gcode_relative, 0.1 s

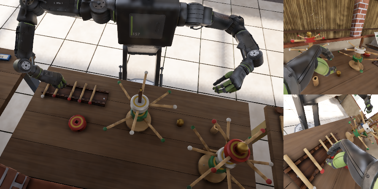R 254 -462 85, 6 3 -100, -18 98 2, 14, tips 15 33 125, 24 61 125, 6 61 125, -10 40 66, -22 39 60. L 335 339 263, 11 -73 -68, -90 22 -38, 30, tips 15 -24 125, 24 -69 126, 6 -69 125, -10 -40 66, -21 -39 60. Base. Camera 893 -44 1073, -52 3 -85, -2 100 5

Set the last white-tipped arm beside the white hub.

T1 G91 G1 X-8.5 Y-16.8 Z-2.9 A-0.9 B1.1 C-4.7 S13.7
T2 G91 G1 X-0.3 Y-0.2 Z0.2 A0.0 B0.0 C0.0 S30.2
